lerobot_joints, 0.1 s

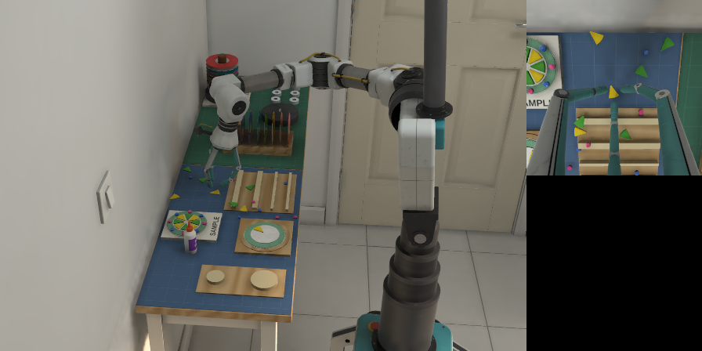R joints 78 45 -73 92 -111 85 -21, 627 -171 799, 21 2 -98, -39 -91 -10, 30, tips 0 -21 199, 18 10 199, -18 11 200. Torso joints 269. Base. Camera 109 1666 2099, 16 -81 -56, -98 -20 0
{"j1.pos": 78.0, "j2.pos": 44.6, "j3.pos": -72.7, "j4.pos": 92.2, "j5.pos": -110.8, "j6.pos": 85.3, "j7.pos": -21.2, "grip.pos": 17, "thumb_x.pos": 0.0, "thumb_y.pos": -21.3, "thumb_z.pos": 199.1, "index_x.pos": 18.4, "index_y.pos": 10.2, "index_z.pos": 199.5, "middle_x.pos": -18.3, "middle_y.pos": 10.7, "middle_z.pos": 199.6, "t1.pos": 268.9, "forward.pos": 0.0, "left.pos": 0.0, "turn_left.pos": 0.0}

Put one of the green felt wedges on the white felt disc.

{"j1.pos": 79.2, "j2.pos": 43.7, "j3.pos": -72.7, "j4.pos": 90.9, "j5.pos": -109.5, "j6.pos": 86.7, "j7.pos": -24.8, "grip.pos": 23, "thumb_x.pos": 0.0, "thumb_y.pos": -29.3, "thumb_z.pos": 199.1, "index_x.pos": 25.4, "index_y.pos": 14.2, "index_z.pos": 199.5, "middle_x.pos": -25.3, "middle_y.pos": 14.7, "middle_z.pos": 199.6, "t1.pos": 268.9, "forward.pos": 0.0, "left.pos": 0.0, "turn_left.pos": 0.0}
